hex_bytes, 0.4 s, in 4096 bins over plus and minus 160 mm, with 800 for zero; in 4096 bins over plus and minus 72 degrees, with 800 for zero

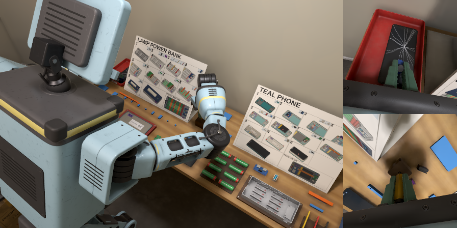R 134 1000 891, -2 100 2, 91 1 41, 13. L -298 1042 1225, 39 73 57, 82 1 -58, 10. Base. Camera 1075, -1 75 67, 100 1 0

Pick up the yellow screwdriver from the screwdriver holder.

800800800800800800FFE89F7FE787802754807FF8800800800
